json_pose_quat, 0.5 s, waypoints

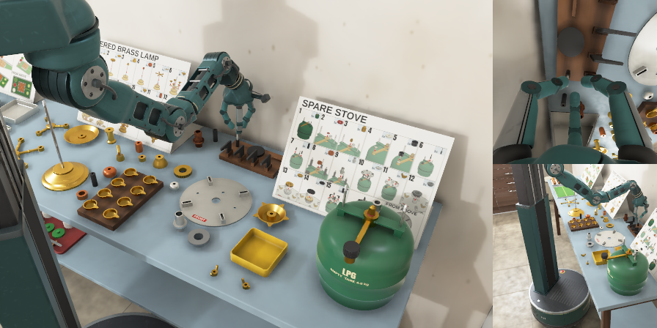R 521 360 106, -1 -1 -100, -96 -28 1, 24, tips 0 -20 152, 18 10 153, -17 10 152. Base. Camera 113 -849 928, 27 75 -61, 94 -34 0
{"arm": {"position": [0.521, 0.360, 0.106], "rotation": [0.008, 0.799, -0.601, 0.001], "gripper": 0.024, "thumb": [0.000, -0.020, 0.152], "index": [0.018, 0.010, 0.153], "middle": [-0.017, 0.010, 0.152]}, "base": [0.000, 0.000, 0.000]}

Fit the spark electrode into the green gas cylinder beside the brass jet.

{"arm": {"position": [0.524, 0.377, 0.103], "rotation": [0.000, 0.827, -0.563, -0.001], "middle": [-0.017, 0.010, 0.153]}}
